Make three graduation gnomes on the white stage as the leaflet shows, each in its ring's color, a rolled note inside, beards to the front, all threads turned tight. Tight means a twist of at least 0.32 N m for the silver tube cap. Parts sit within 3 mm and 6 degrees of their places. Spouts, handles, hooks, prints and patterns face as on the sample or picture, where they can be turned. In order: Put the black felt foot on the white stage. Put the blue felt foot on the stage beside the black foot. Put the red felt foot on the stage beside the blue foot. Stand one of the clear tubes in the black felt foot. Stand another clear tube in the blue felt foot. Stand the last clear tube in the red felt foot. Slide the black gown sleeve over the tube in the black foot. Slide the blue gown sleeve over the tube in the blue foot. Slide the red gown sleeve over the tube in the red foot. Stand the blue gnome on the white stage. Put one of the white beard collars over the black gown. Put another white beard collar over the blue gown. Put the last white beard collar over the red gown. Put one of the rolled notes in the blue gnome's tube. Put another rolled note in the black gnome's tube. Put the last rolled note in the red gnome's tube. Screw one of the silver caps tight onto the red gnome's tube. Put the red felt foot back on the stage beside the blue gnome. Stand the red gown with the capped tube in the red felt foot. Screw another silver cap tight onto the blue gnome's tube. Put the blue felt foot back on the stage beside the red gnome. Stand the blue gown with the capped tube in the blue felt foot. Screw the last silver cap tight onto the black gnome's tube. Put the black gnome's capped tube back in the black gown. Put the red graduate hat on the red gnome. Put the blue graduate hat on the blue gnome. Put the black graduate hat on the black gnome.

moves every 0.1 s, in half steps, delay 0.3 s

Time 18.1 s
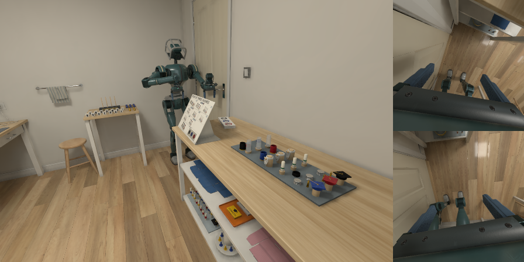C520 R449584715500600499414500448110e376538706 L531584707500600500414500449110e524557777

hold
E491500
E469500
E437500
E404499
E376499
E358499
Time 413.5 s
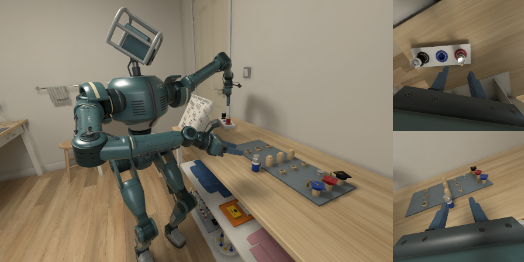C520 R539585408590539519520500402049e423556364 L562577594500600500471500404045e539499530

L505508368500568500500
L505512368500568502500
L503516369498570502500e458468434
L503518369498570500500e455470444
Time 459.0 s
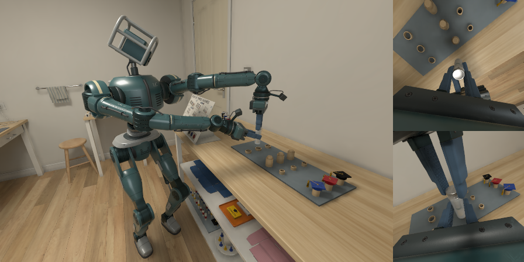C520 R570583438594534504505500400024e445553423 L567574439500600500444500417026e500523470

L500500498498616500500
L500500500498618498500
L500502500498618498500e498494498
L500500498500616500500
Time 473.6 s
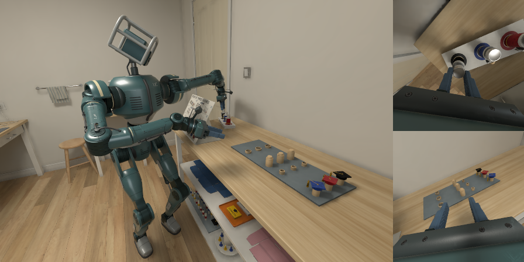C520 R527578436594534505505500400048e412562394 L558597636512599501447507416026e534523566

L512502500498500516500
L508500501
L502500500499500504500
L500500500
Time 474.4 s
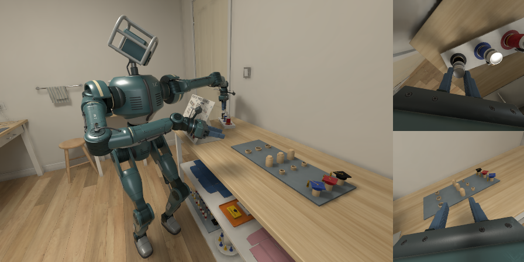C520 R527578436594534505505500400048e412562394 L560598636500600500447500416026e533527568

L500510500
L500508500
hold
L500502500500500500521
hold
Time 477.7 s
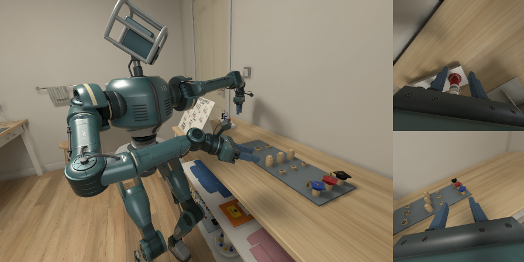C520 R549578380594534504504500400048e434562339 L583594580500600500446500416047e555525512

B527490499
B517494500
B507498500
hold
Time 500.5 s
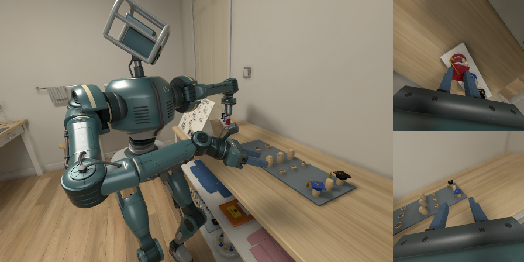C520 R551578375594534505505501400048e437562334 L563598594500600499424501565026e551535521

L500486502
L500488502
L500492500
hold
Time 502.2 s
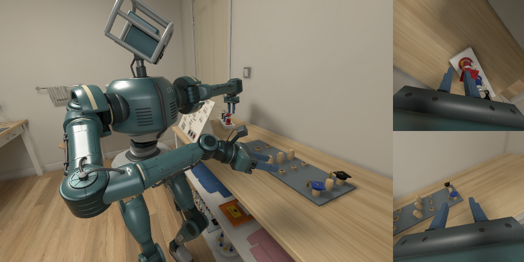C520 R556578369594534505505500400048e441562326 L567594587501600499424501565026e555534513

L506484489500500500528
L514470472
L528472439500506500500
L543486409500512500500
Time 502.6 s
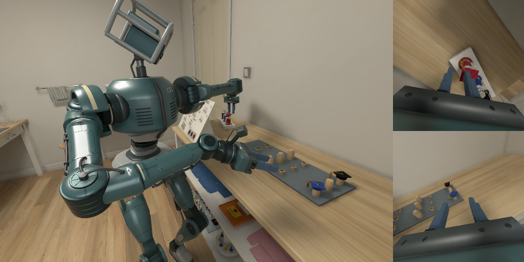C520 R556578369594534505505500400048e441562327 L567594587501600499424501565026e555534513

L554498386500518500500
L555504380500520502500
L551506378500524502500
L551508378500524500500
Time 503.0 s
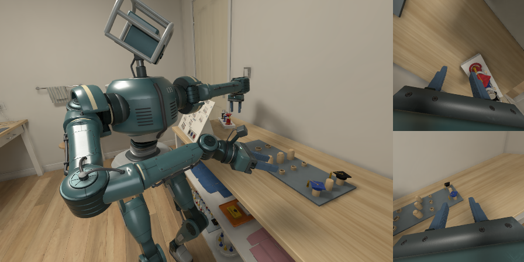C520 R556578369594534505505500400048e441562327 L574589572501600500428501569054e562532501

L549508378500526500500e507490386
L547508377498528500500
L543506377498528500500
L541508374500528502500
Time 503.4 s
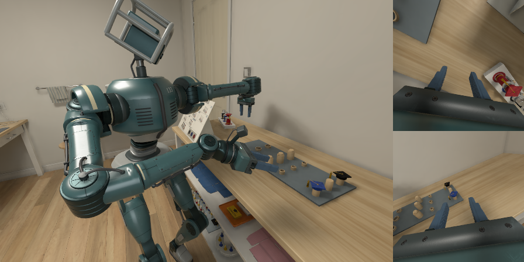C520 R556578369594534505505500400048e441562326 L585590546501600500441500581054e569531476

L539508374500530502500
L535508374498532500500e471498405
L533506373498532500500e466494413
L532506371500532500500e459496414
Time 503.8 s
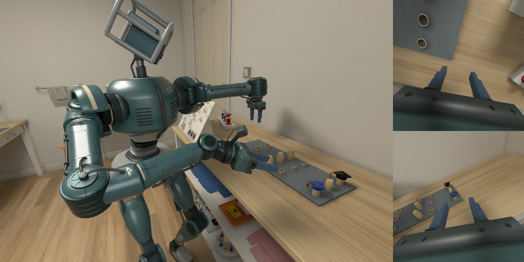C520 R556578369594534505505500400048e441562326 L594592519500600500459500591054e567530452

L530508371500532500500e457502419
L526508372500532500500e453500427
L524508372498532500500
L522506370498532500500
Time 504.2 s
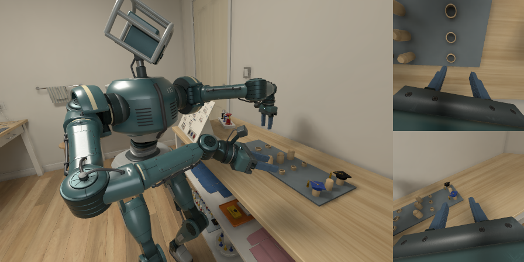C520 R556578369594534505505500400048e441563326 L600593491501600500482500598054e559529433

L520506368500532500500
L516508369500530500500
L514508369500530500500e459506460
L510508368498528500500e462500467
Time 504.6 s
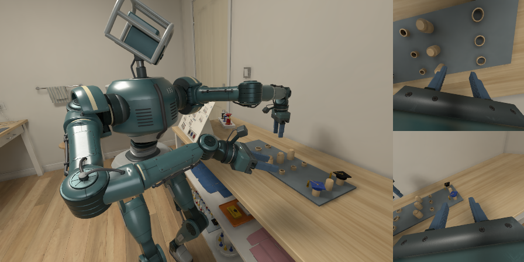C520 R556578369594534505505500400048e441563326 L605595463501600500506500600054e549530418

L508508370498528500500
L506508370500526500500
L504508369500524500500
L502508369500524500500
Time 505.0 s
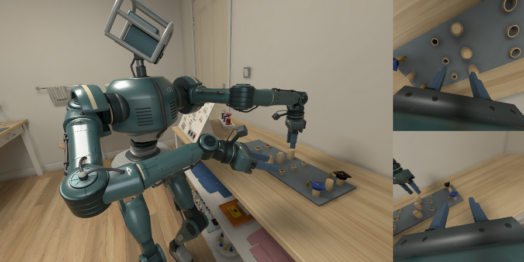C520 R556578369594534505505500400048e441562327 L607597435500600500527500596054e540532409

L500508369498522500500e487508492
L497510372498518500500e498510498
L499518391498512498500e506514501
L499528415
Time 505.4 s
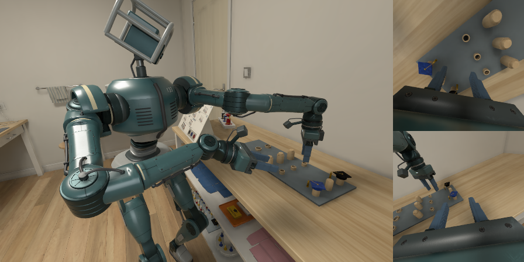C520 R556578369594534505505500400048e441562327 L608598407500600500545500589054e534535404

L501534450500502500500
L501534480
L500522498498500500500
L500508500
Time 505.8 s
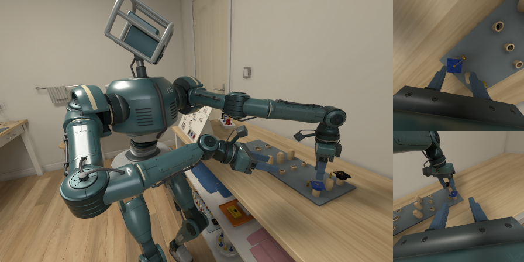C520 R556578369594534505505500400048e441563326 L607603385501600500552500586054e535538405

hold
hold
hold
L498510500500486500500
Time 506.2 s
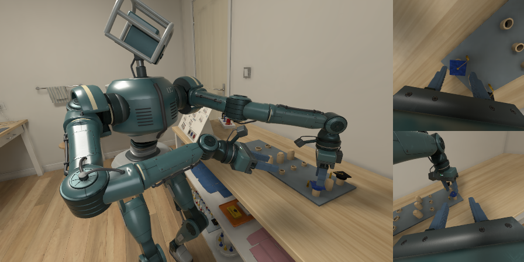C520 R556578369594534505505500400048e441562326 L607607384501600500552500586054e536541406

L496524499500474500500
L496534497500478500500
L498534500500488500500
L500522500
hold
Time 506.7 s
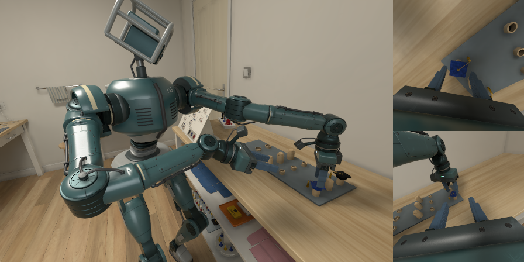C520 R556578369594534505505500400048e441562326 L607609384501600499544500590054e536542406

hold
L500500500500500500487
hold
L500502500
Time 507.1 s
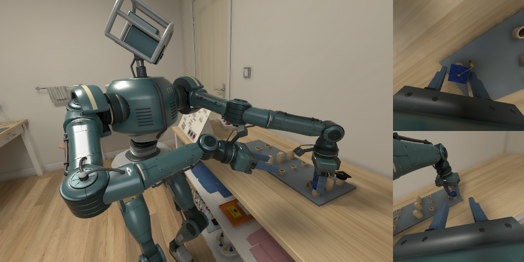C520 R556578369594534505505500400048e441562326 L606614384501600499539500592054e536545406

hold
hold
hold
hold
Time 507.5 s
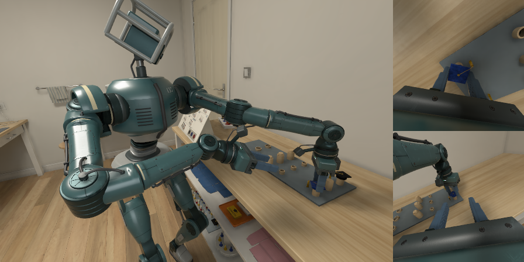C520 R556578369594534505505500400048e441562326 L606614384501600499539500592041e536545406

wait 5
L500488500
L500474500
L500466500
L500468500
L500480500
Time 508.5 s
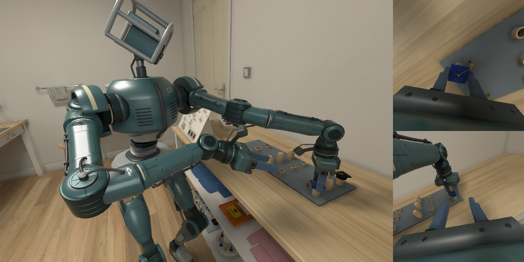C520 R556578369594534505505500400048e441562326 L606612384501600499539500592041e536545406

hold
L500500500
hold
B499500500
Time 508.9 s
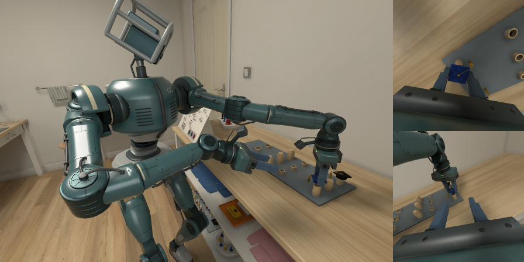C520 R556578369594534505505500400048e441562326 L606607384501600499539500592041e535542405

B492503500
B479507499
B464512499
B452516499
B446519499
B445519499
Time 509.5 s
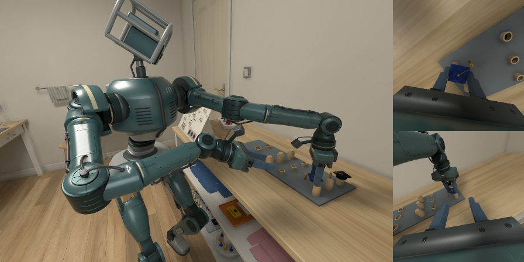C520 R553579373594534505505501400048e439562330 L604608389501600500539500592041e533542409

B450517499
B458514499
B470510499
B485505499
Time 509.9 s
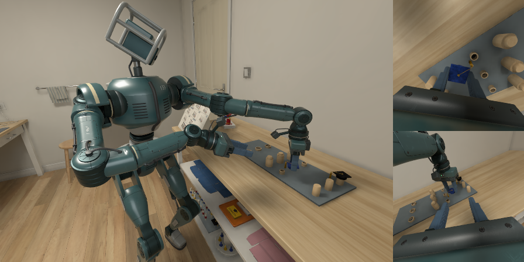C520 R543578396594534505505500400048e430562351 L594607411501600499539500592041e524542429

hold
hold
hold
hold
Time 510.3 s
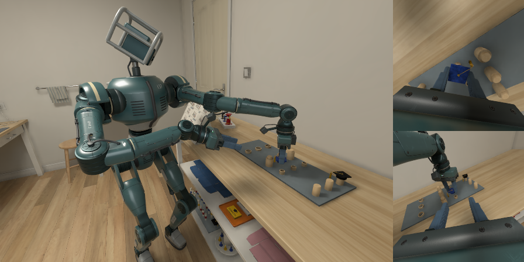C520 R538578406594534504504500400048e424563364 L589607421501600499539500592041e518542442

hold
hold
L501476506
L502450518500504500500
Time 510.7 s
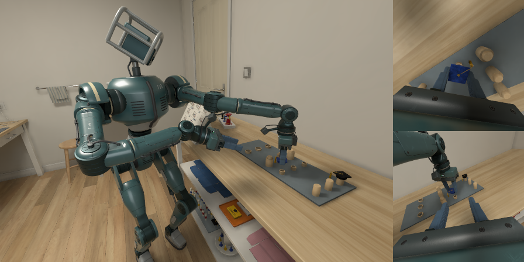C520 R539578405594534504504500400048e424562364 L589607420501600499539500592041e518541442

L504434549500518500500
L507438584500532500500
L510452610500544500500e500466500
L510468622500552500500e509470507
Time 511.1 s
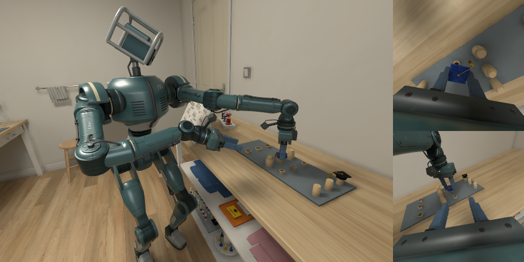C520 R539578405594534504504500400048e424562364 L590600423501600499542500591041e517539441

L512482629502558500500e520480515
L514488629502562500500e529484522
L512494629502566500500
L509496630502568500500
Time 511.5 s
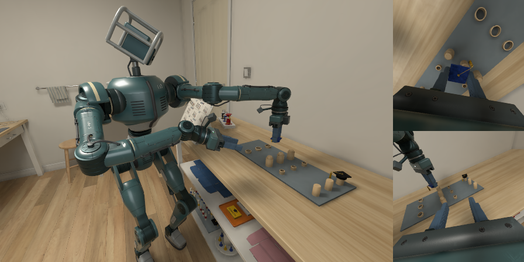C520 R539578405594534504504500400048e424562364 L592591447501600499569500572041e517532441

L505498630502572498500
L501496629500574498500
L495496628500576500500e544484546
L491496630502578500500e544482550
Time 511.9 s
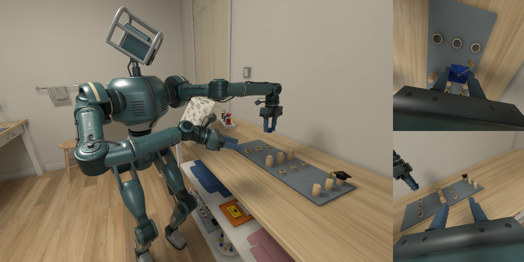C520 R539578405594534504504500400048e424562364 L594590474500600499595500532041e524529447

L488498627502580500500e543484554
L485498629502582500500e543484560
L481496629500582498500
L477496628500580498500
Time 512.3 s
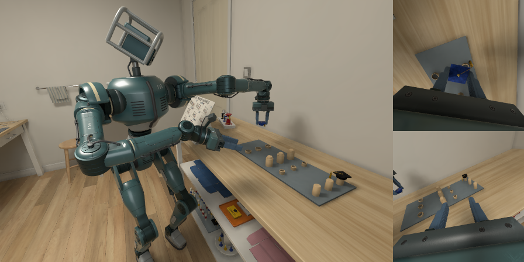C520 R539578405594534504504500400048e424562364 L593589502501600499597499477041e533526456

L476496626502580500500
L474498626502580500500
L470498625502580500500e531484591
L468496625502578498500
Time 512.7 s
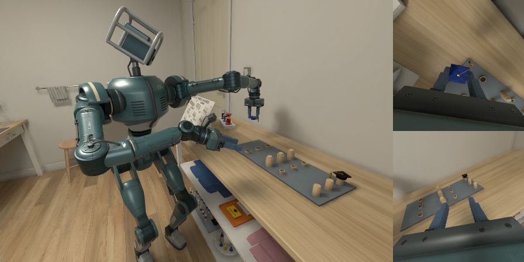C520 R539578405594534504504500400048e424562364 L589588530501600499568498427041e542523470

L464496622500574498500
L462498624502572500500
L460498624502570500500
L458498622502568500500e499492605
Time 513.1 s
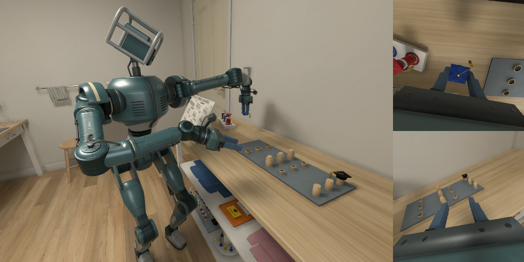C520 R539578405594534504504500400048e424562364 L583588557501600499517499401041e549520489

L456498621500564498500e490494608
L454498619500558498500
L452500619502552500500
L453502613502546500500
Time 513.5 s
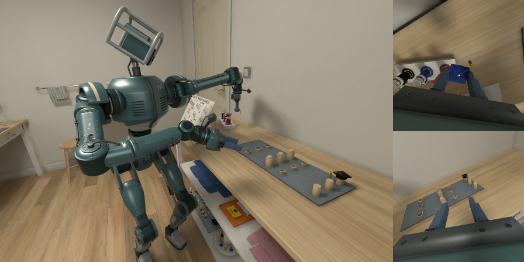C520 R539578405594534504504500400048e424562364 L575587583500600499467499406041e551519511

L459512596500530498500
L468522575500512498500
L482528544
L494530517502500500500
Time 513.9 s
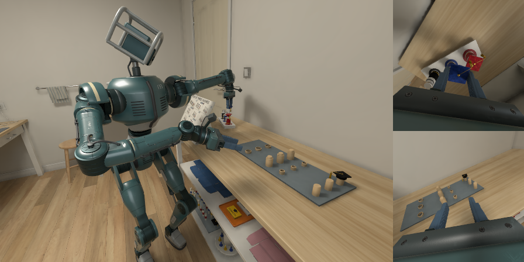C520 R539578405594534504504500400048e424562364 L565587608500600499436500423041e546523534

L500520502
L502508500
hold
hold
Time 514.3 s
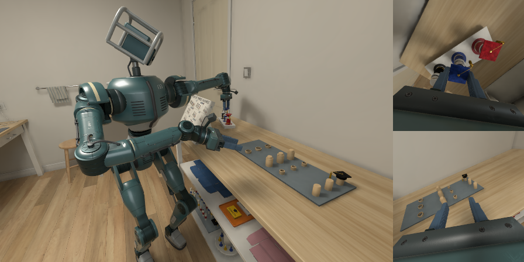C520 R539578405594534504504500400048e424562364 L561593616500600499434500425041e542527545

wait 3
L500498498
hold
L500500498
hold
hold
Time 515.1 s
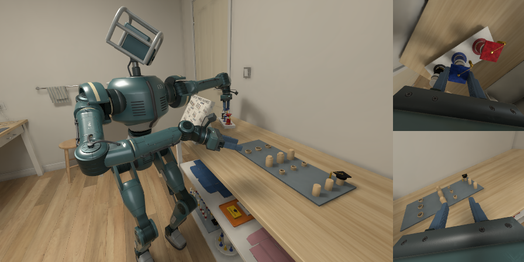C520 R539578405594534504504500400048e424562364 L561594616500600500434500425041e542528545

L498504498
L496508498500502500500
L496508498
L498508500
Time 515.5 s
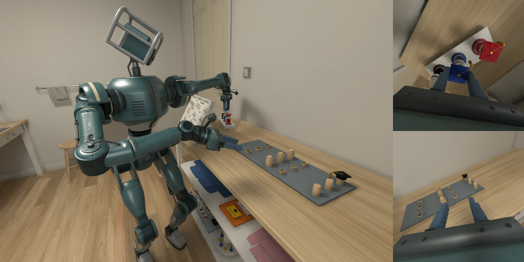C520 R539578405594534504504500400048e424562364 L562594615501600500434500425041e542527544

hold
L500502500
hold
hold
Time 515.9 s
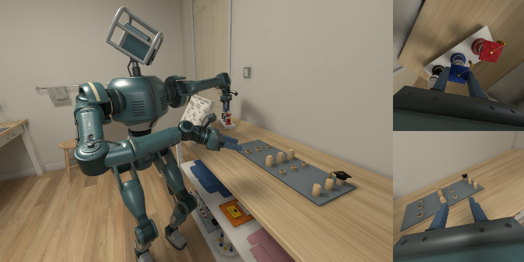C520 R539578405594534504504500400048e424562364 L561595615501600500433500426041e542527544

L500504500
L500508500
L500508500
L500508500
L500508500
L500508500
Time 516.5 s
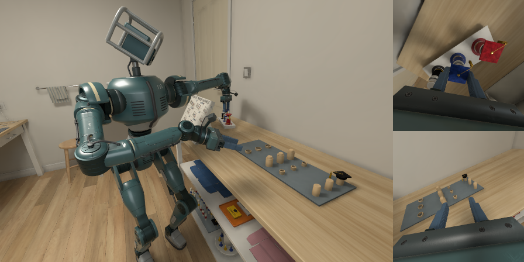C520 R539578405594534504504500400048e424562364 L561596615500600500433500426041e542528544

L502508500
L502504500500500500509
L500502500
hold
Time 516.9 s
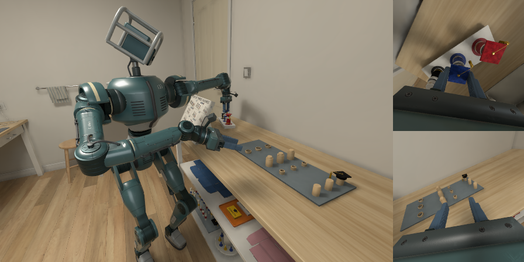C520 R539578405594534504504500400048e424562364 L561598615501600500433500426041e542528544

hold
L500496500
L500480500
L500464500
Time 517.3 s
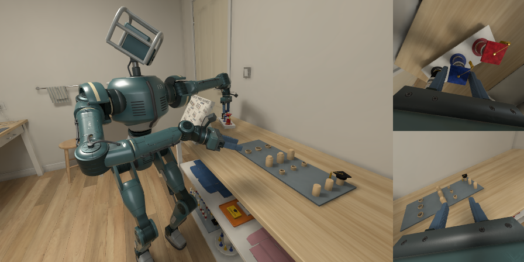C520 R539578405594534504504500400048e424562364 L561598615501600500433500426050e542528545

L502472498
hold
hold
L500500500500500500476
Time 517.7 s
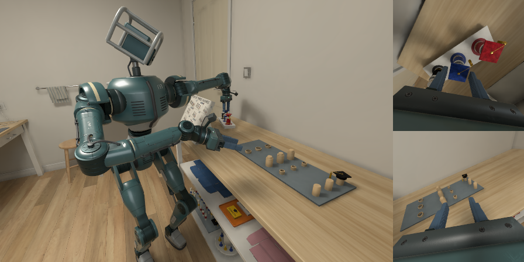C520 R539578405594534504504500400048e424562364 L561594615501600500433500426050e542527544

hold
hold
hold
hold
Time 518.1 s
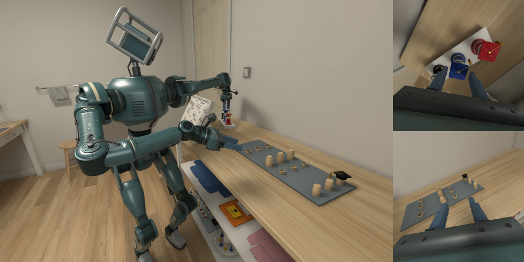C520 R539578405594534504504500400048e424562364 L561593615501600500433500426046e543527543

hold
L500502500
L500508500
L500514500
L500516500
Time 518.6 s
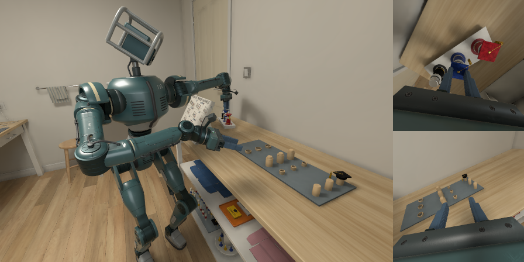C520 R539578405594534504504500400048e424562364 L561593615501600500433500426026e543527543

L500516500
L500516502
L500516502
L500514500
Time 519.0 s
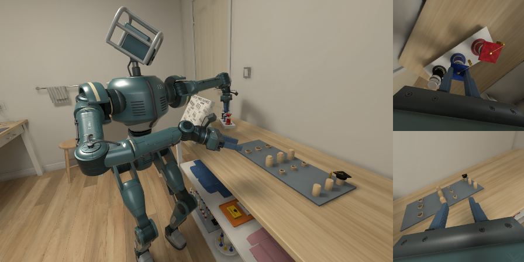C520 R539578405594534504504500400048e424562364 L561595615501600500433500426026e542528544

L500514500
hold
hold
hold
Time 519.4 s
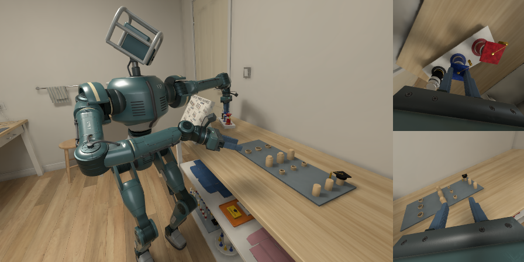C520 R538578405594534504504501400048e424562364 L561597615501600500433500426026e542528544

hold
hold
L500500500
L500492500
L500486500
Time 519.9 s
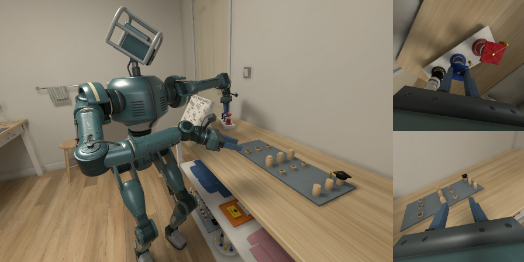C520 R538578405594534504504501400048e424563364 L561598615501600500433500426026e542528544

L500484500
L500486500
L500488502
L500492500
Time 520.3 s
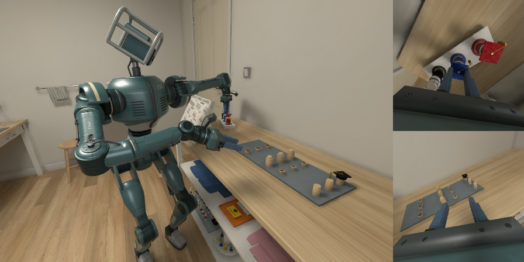C520 R539578405594534504504500400048e424562364 L561596615501600500433500426026e542528544

hold
hold
hold
B503499500
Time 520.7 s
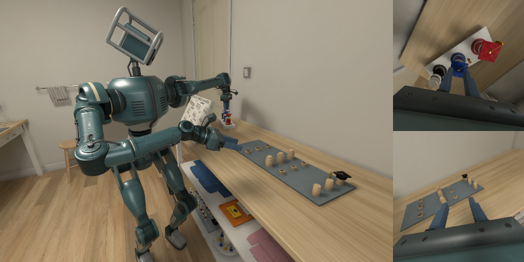C520 R539578405594534504504500400048e424562364 L561593615501600500433500426026e543527544

B511496500
B523492500
B534488500
B544484501
B552481501
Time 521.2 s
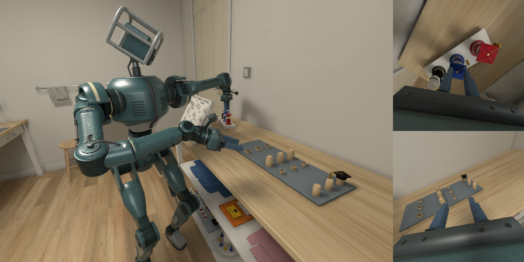C520 R540578403594534504504500400048e424562362 L562594612501600499433500426026e543527542

B558479500
B561478500
B562478501
B560479501
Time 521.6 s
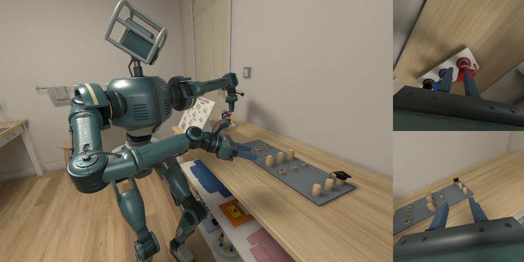C520 R548578384594534504505500400048e432562345 L570594593501600500433500425026e550527525

B556480500
B549482500
B541485500
B532489501
